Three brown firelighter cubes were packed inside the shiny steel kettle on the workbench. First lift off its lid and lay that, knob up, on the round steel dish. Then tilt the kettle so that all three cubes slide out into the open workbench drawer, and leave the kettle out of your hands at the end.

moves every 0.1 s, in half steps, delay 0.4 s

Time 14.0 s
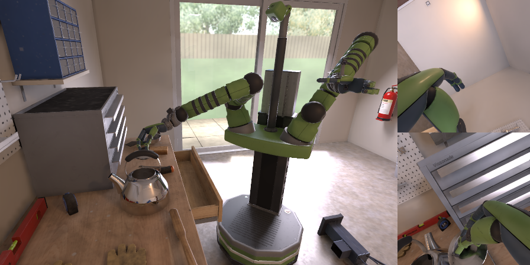C521 R439603482480558421403500524005t516528647i514561644m507535574e562536522 L613523432419493442442495581118t515527641i523390644m506390644e702490547

R478512636
R478512636
R478512636
R477512638
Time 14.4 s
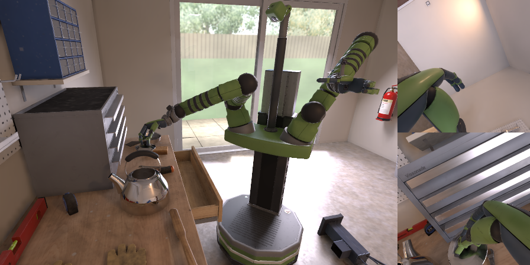C521 R435605505480558421403500524005t516528647i514561644m507535574e555537521 L613523432419493442442495581118t515527641i523390644m506390644e702490547

R477512638
R477512638
R478512636
R478512636e377516546
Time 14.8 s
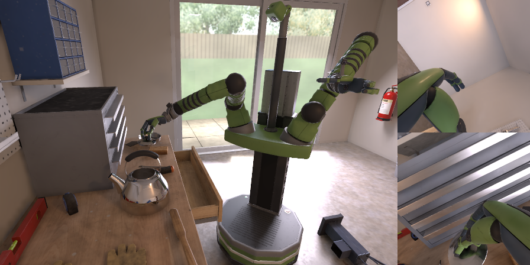C521 R432608527480558421403500525005t516528647i514561644m507535574e541537523 L613523432419493442442495581118t515527641i523390644m506390644e702490547

R479512634e378522553
R480514632e380524560
R480516626e385524567
R482520616e394528567
